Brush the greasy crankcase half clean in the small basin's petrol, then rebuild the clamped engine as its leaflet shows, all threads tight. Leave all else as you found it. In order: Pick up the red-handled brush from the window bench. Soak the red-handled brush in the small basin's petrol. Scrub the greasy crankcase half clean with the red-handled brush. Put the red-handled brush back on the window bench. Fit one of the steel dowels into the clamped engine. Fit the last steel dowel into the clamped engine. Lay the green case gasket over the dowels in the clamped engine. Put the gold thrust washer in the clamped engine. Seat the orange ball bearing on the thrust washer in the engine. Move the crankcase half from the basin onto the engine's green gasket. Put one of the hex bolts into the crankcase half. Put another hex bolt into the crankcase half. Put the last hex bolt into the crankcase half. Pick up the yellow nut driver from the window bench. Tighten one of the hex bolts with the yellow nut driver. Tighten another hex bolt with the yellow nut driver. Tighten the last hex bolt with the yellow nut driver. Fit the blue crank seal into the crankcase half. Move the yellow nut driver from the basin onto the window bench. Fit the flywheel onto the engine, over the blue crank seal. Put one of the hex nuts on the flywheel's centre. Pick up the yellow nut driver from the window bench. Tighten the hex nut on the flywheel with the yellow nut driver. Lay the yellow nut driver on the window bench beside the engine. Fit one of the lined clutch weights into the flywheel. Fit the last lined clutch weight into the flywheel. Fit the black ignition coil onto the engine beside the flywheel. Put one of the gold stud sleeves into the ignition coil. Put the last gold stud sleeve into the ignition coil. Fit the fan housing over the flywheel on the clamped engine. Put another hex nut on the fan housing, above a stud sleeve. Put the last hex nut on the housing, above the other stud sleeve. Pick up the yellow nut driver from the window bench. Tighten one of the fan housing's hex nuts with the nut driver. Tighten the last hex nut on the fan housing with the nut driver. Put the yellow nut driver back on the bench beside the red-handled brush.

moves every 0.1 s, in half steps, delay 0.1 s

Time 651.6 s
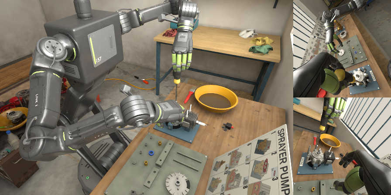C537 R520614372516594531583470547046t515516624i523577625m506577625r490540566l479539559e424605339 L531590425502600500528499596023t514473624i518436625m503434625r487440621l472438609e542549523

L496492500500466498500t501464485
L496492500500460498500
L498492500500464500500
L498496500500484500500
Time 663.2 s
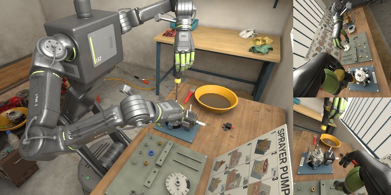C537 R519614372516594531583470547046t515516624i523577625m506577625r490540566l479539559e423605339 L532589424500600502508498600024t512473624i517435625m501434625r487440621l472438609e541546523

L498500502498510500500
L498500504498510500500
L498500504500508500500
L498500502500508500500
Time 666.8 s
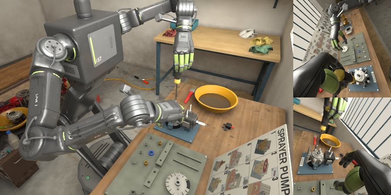C537 R519614372516594531583470547046t515516624i523577625m506577625r490540566l479539559e424605339 L531590424501600502514498599024t512473624i517435625m501434625r487440621l472438609e541547522

L498500504500508500500
L498500504500508500500
L498500502500508500500
L498500502500510500500
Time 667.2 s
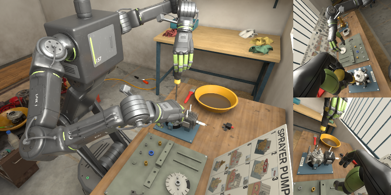C537 R520614372516594531583470547046t515516624i523577625m506577625r490540566l479539559e424605339 L531590424501600501521498598024t512473624i517435625m501434625r487440621l472438609e542548522

L498500502500510500500
L500500502500508500500
hold
L498498502500502500500
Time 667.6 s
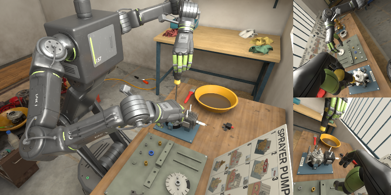C537 R519614372516594531583470547046t515516624i523577625m506577625r490540566l479539559e424605339 L531591424501600502527498596024t512473623i517435625m501434625r487440621l472438609e542549521

hold
hold
L498498504500522500500e503504490
L499498506500548500500
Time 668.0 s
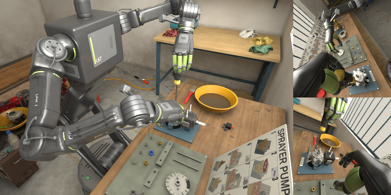C537 R520614372516594531583470547046t515516624i523577625m506577625r490540566l479539559e424605339 L531591424501600502528498596024t512473623i517435625m501434625r487440621l472438609e542549521

L501500506500568500500
L501500506500584500500e514526445
L501500506500590500500
L502500504500590500500e506512426
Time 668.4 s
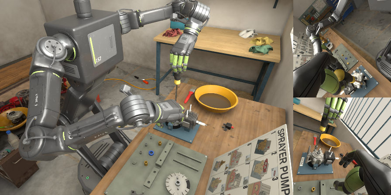C537 R520614372516594531583470547046t515516624i523577625m506577625r490540566l479539559e424605339 L532591425502600502570498571024t512473624i517435625m501434625r487440621l472438609e545554513

L502500504500590500500
L503498506500588500500
L504498504500576500500e495502431
L502500502500558500500
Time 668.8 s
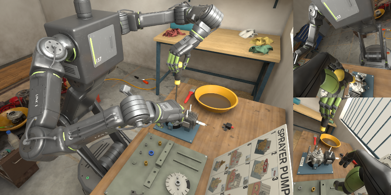C537 R519614372516594531583470547046t515516624i523577625m506577625r490540566l479539559e424605339 L533592426502600500599498511024t512473624i517435625m501434625r487440621l472438609e545557497

L500500504500532500500
L500498504502510498500
hold
L500498504500500500500t503464484i503525490m502510496
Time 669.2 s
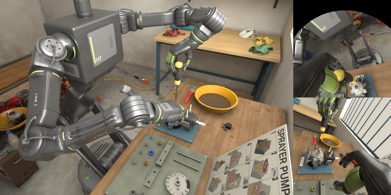C537 R519614372516594531583470547046t515516624i523577625m506577625r490540566l479539559e423604339 L533592426501600500599499483024t512473623i517435625m501434625r487440621l472438609e545557490

hold
hold
L498498502
Lt504473491i504521493m502508498
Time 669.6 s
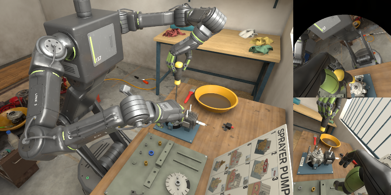C537 R519614372516594531583470547046t515516624i523577625m506577625r490540566l479539559e423604339 L533592426501600500599499483024t510473623i516435625m501433625r487440621l472438609e545557490

Lt501490498i502507498m501503499
Lt500501500i499499500m500499500r500499500l500499500
Lt500503500i496496500m499497500r500496500l500496500
Lt500504500i498495500m499495500r500494500l500494500
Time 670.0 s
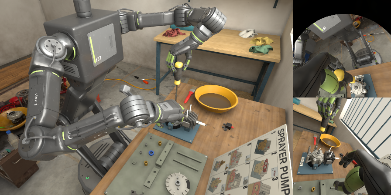C537 R519614372516594531583470547046t515516624i523577625m506577625r490540566l479539559e423604339 L533592426501600500599499483026t510474624i518435625m501432625r487440621l472438609e544557490

Lt503511500i500487500m500489500r500487500l499483500
Lt504509500i503491500m502493500r500489500l500487500
Lt504505501i504495500m503496500r500490500l501491499
Lt502500501
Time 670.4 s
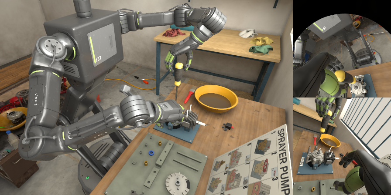C537 R519614372516594531583470547046t515516624i523577625m506577625r490540566l479539559e423604339 L533592426501600500599499483046t513484624i517423625m501423626r487428622l472423610e544557490

Li502500500l500499500
Lm501500500
L500498502500494500500
L498498502500484500500
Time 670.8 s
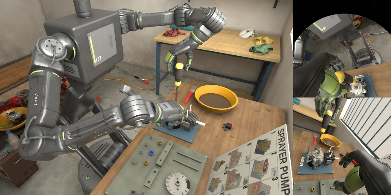C537 R519614372516594531583470547046t515516624i523577625m506577625r490540566l479539559e423604339 L533592426501600500599499483047t514484625i521423625m503422626r487423622l472420609e544557490

L498500504500458500500e504498535
L498500502500430500500
L498498502498410500500e504494579
L498498502498400500500
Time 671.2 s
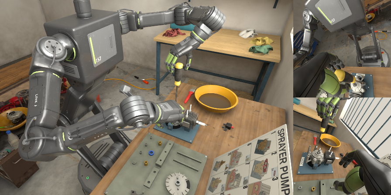C537 R519614372516594531583470547046t515516624i523577625m506577625r490540566l479539559e423605339 L533592426502600501599498514047t514484625i521423625m504422626r487423622l472420609e545557497

L500500500498398500500
L500498498498398500500e488480581
L498500498498398500500
L498498498498402500500e480456554
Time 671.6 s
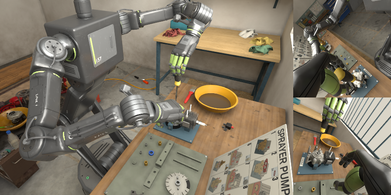C537 R519614372516594531583470547046t515516624i523577625m506577625r490540566l479539559e423605339 L533592425501600501561498579047t514484625i521423625m504422626r487423622l472420609e544553516

L498498500498408500500
L496498500498414500500
L496500502500418500500e484450498
L498498502500418500500
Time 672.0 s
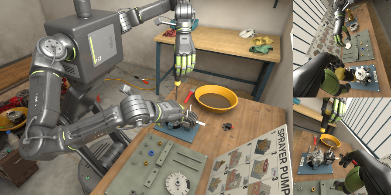C537 R519614372516594531583470547046t515516624i523577625m506577625r490540566l479539559e424605339 L533593425501600501495499600047t514484625i521423625m504422626r487423622l472420609e540544524

L498498500500416500500e486444464
L498498500500412500500
L500496500500404498500e485444426
L500498500500400498500
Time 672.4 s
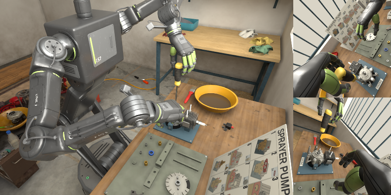C537 R519614372516594531583470547046t515516624i523577625m506577625r490540566l479539559e424605339 L533593425500600501436500577047t514484625i521423625m504422626r487423622l472420609e537532517

L500498500502398500500e478454399
L500498502502396500500
L500498502502396498500
L498498502502396500500e473488407
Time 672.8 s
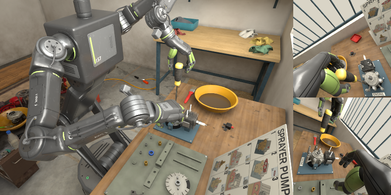C537 R519614372516594531583470547046t515516624i523577625m506577625r490540566l479539559e424605339 L534592424500600500401500510047t514484625i521423625m504422626r487423622l472420609e532522497

L498498504502396500500
L498498504500398500500
L498500504500400500500e482508440
L500500504502412500500e475498449
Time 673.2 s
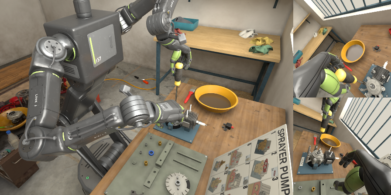C537 R519614372516594531583470547046t515516624i523577625m506577625r490540566l479539559e424605339 L534592424500600499423500437047t514484625i521423625m504422626r487423622l472420609e528521480

L500496502500430500500
L498496502500458500500
hold
hold
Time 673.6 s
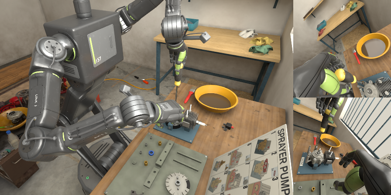C537 R519614372516594531583470547046t515516624i523577625m506577625r490540566l479539559e424605339 L534592424500600500466500406047t514484625i521423625m504422626r487423622l472420609e524522472

L500500504498500500500
hold
Lt501494500i500505500m500505500r501505500l500505500
hold
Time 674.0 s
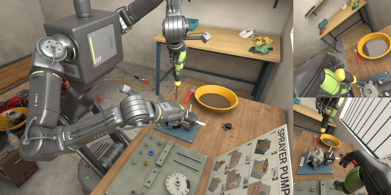C537 R519614372516594531583470547046t515516624i523577625m506577625r490540566l479539559e424605339 L534592424500600500467500406047t514484625i521423625m504422626r487423622l472420609e525522472

Lt500494500i500505500m500506500r500505500l500504500
Lt500495500i500504500m500506500r500505500l500505500
Lt500495500i500504500m500506500r500505500l500505500
Lt500495500i500504500m500506500r500505500l500505500
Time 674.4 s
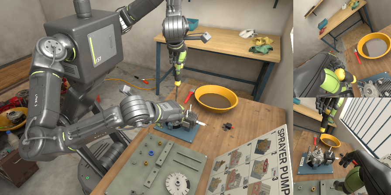C537 R519614372516594531583470547046t515516624i523577625m506577625r490540566l479539559e424605339 L534592424500600500467500406033t515477625i521429625m504429626r488429622l472427609e525522472

Lt500500499i500504500m500501499r500505500l500505500
Li500505500m500500499r500505500l500505500
Lt501485497i500505499m500505499r500504500l500504500
Lt503468490i500511496m500510497
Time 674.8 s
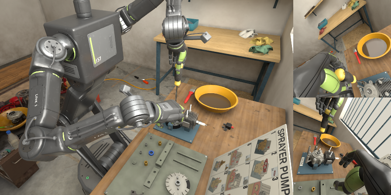C537 R519614372516594531583470547046t515516624i523577625m506577625r490540566l479539559e424605339 L534592424500600500466500406030t515477624i521433625m504432625r488436622l472433609e525522472

Lt503466488i500514495m500510497
Li499516495m501512496
L498498504500514500500t502471489
L498498504500544500500e497488512
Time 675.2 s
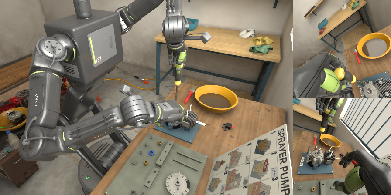C537 R519614372516594531583470547046t515516624i523577625m506577625r490540566l479539559e424605339 L534593424500600500466500406025t516472624i521432625m504431626r488438622l472436609e525522472

L500498504500572500500
L500498504500588500500t502469488i499518494m501514495
L498498504500596502500t503465485i499520493m501515494e511486553
L498498504500598502500t504462482i499522492m501516493
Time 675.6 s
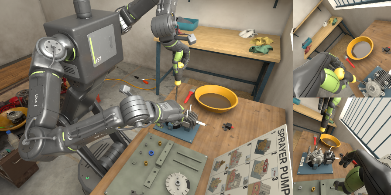C537 R519614372516594531583470547046t515516624i523577625m506577625r490540566l479539559e424605339 L534592424500600500426500433025t516472624i521432625m504431626r488438622l472436609e525519478

L498498502498598500500t504460481i500523492m500517493
L498498502498598500500e526508583
L498498504500598502500
L498500504500598502500e526532595
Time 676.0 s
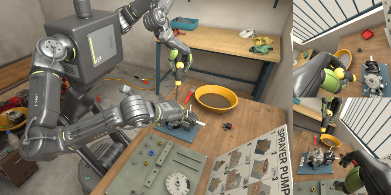C537 R519614372516594531583470547046t515516624i523577625m506577625r490540566l479539559e424605339 L533592424500600500400500502025t516471624i522432625m503431626r488438622l472436609e530519494

L498500504500598502500
L496500504500600502500
L498500504498596502500e518552578
L500500504498588502500
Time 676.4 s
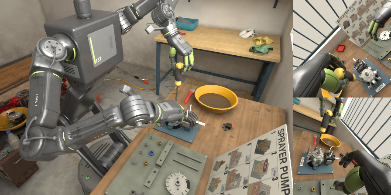C537 R519614372516594531583470547046t515516624i523577625m506577625r490540566l479539559e424605339 L533592424501600501429500571025t516471624i522432625m503431626r488438622l472436609e535528514

L500498504500580502500
L500498502500578502500
L500498500500578502500e527580507
L500498502500582502500e533598487
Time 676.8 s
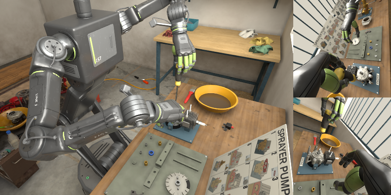C537 R520614372516594531583470547046t515516624i523577625m506577625r490540566l479539559e424605339 L533592425501600501486500599025t516471624i522433625m503431626r488438622l472436609e538538524

L500498504500588502500
L500498504500594500500
L498498502500598500500
L498498500500594500500
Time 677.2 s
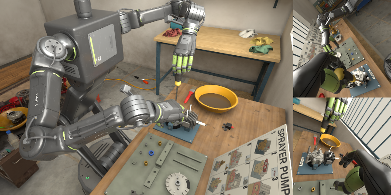C537 R520614372516594531583470547046t515516624i523577625m506577625r490540566l479539559e424605339 L533592425501600500550499587025t516471624i522433625m503431626r488438622l472436609e544554519

L498498500500580500500
L498496502500558500500
L500496502500530498500
Lt502465485i498521492m502516493
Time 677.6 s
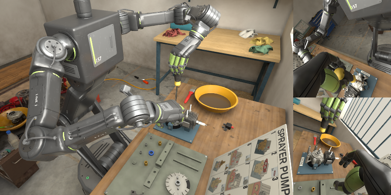C537 R520614372516594531583470547046t515516624i523577625m506577625r490540566l479539559e423605339 L533592425500600500590500544025t516471624i522433625m503431626r488438622l472436609e546559505

L498498504t501473490i498517495m502514495
hold
Lt502472490
Lt501481494i499511497m500509497
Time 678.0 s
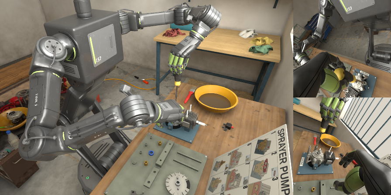C537 R519614372516594531583470547046t515516624i523577625m506577625r490540566l479539559e423605339 L533592425501600499592499540025t515472624i522433625m505431626r488438622l472436609e546559504

Lt500495499i500502499m500502499
Lt500501500i500498500m500498500r500498500l500498500
Lt500503500i500496500m500496500r500496500l500496500
Lt500508499i500494500m500494500r500491500l500491500
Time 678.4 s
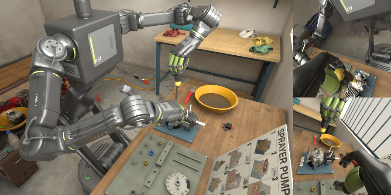C537 R519614372516594531583470547046t515516624i523577625m506577625r490540566l479539559e423605339 L533592425501600500592499540029t515474625i522431625m504430626r488438622l472435609e546559504

Lt500512499i500489500m500490499r500489500l500487500
Lt500508500i500494500m500495500r500489500l500489500
Lt500503500i499498500m500499500
L498498502500498500500
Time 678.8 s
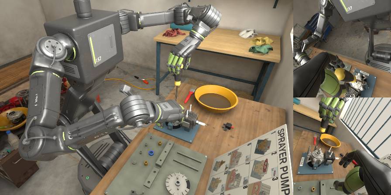C537 R519614372516594531583470547046t515516624i523577625m506577625r490540566l479539559e423605339 L533592425501600500592499540048t515485624i522422625m504421625r488425622l472422610e546559504

L498498502500492500500t500499500e500494502
L500498502500480500500e498490518
L500498504500454500500
L498498504500430500500
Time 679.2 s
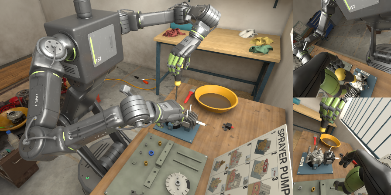C537 R519614372516594531583470547046t515516624i523577625m506577625r490540566l479539559e423605339 L533593424501600500588499547047t515484624i521423625m504422626r488422622l472420609e546557506

L498498504500414500500
L498498502500406500500e485470565
L496498502498408500500
L496496502498414500500e482454538
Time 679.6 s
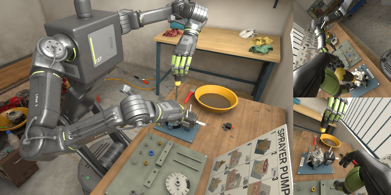C537 R519614372516594531583470547046t515516624i523577625m506577625r490540566l479539559e423605339 L533593425501600501544499590047t515484624i521423625m504422626r488422622l472420609e544554519

L498498500500416500500
L498498500500418500500
L498500502500418500500
L500498502500416500500e491454469
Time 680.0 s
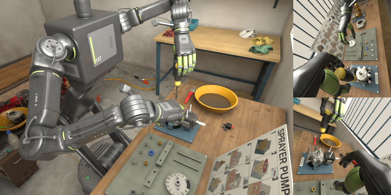C537 R519614372516594531583470547046t515516624i523577625m506577625r490540566l479539559e423605339 L533592425501600501481499598047t515484624i521423625m504422626r488422622l472420609e540544524

L500498500500412500500
L498498500500408498500
L498496500502404498500e489452412
L500496500502402500500
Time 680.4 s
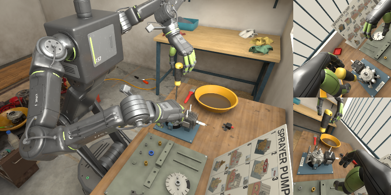C537 R519614372516594531583470547046t515516624i523577625m506577625r490540566l479539559e424605339 L533593425500600500425500566047t515484624i521423625m504422626r488422622l472420609e539534514

L500498500500400500500e476456401
L500498502500400500500e470460402
L500498504502400500500
L498498504502402500500
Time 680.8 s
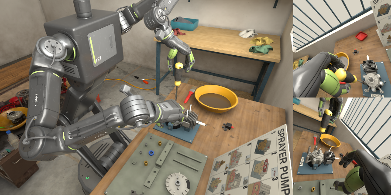C537 R519614372516594531583470547046t515516624i523577625m506577625r490540566l479539559e424605339 L534592424500600499400500497047t515484624i521423625m504422626r488422622l472420609e534525494

L498500504502402500500e477500427
L500500504502402500500e467488434
L500498504500408500500e462480444
L498496502500422500500e472488459
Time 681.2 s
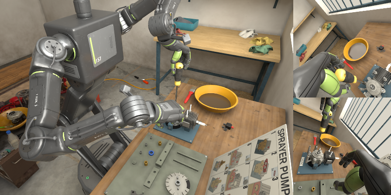C537 R519614372516594531583470547046t515516624i523577625m506577625r490540566l479539559e424605339 L534593424500600500430500429047t515484624i521423625m504422626r488422622l472420609e528523478

L498496502500444500500
L500498504500472500500
hold
hold
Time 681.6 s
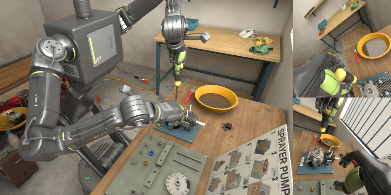C537 R519614372516594531583470547046t515516624i523577625m506577625r490540566l479539559e424605339 L533592424500600500466500406047t515484624i521423625m504422626r488422622l472420609e524522472

hold
Lt500495500i500505500m500505500r500505500l501504500
hold
Li500505500m500506500r500505500l500504500
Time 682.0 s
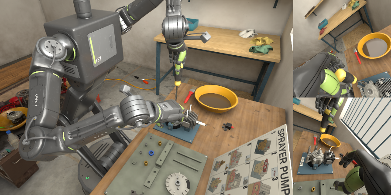C537 R519614372516594531583470547046t515516624i523577625m506577625r490540566l479539559e424605339 L534592424500600500466500406044t515483624i521424625m504424626r488424622l472421609e524522472

Lt500497500i500505500m500506500r500505500l500504500
Lt500497500i500505500m500506500r500505500l500504500
Lt500497500i500505500m500506500r500505500l500504500
Lt500496500i500505500m500506500r500505500l500504500
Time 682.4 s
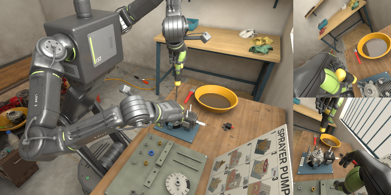C537 R519614372516594531583470547046t515516624i523577625m506577625r490540566l479539559e424605339 L534592424500600500466500406032t515478624i521431625m504432626r488431622l473427609e524522472

Lt500496500i500505500m500506500r500505500l500505500
Lt500501500i501500500m500506500r500505500l500505500
Lt501488497i500506498m500503498r500505500l500508500
Lt502471491i499513495m500506496
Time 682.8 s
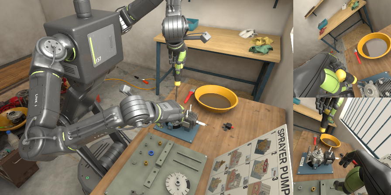C537 R519614372516594531583470547046t515516624i523577625m506577625r490540566l479539559e424605339 L534592424500600500466500406027t515478625i521435626m504437626r488437622l472433609e524522472

Lt504462485i499518493m500508495
L500498502500510500500i499519493m500511495
L498498502500540500500t503465486i499522492m501514495r500502500l500502500
L498498504498570500500i499523492
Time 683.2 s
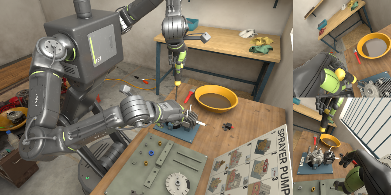C537 R519614372516594531583470547046t515516624i523577625m506577625r490540566l479539559e424605339 L534592424500600500463500407022t516472623i521434625m504436625r488440622l472439609e524522472

L497498506498588500500t503465484m501514494e506482543
L500500504500596500500t503462482i499524490m500515493
L500500504500598502500
L498500502500598502500t502462483e519498572
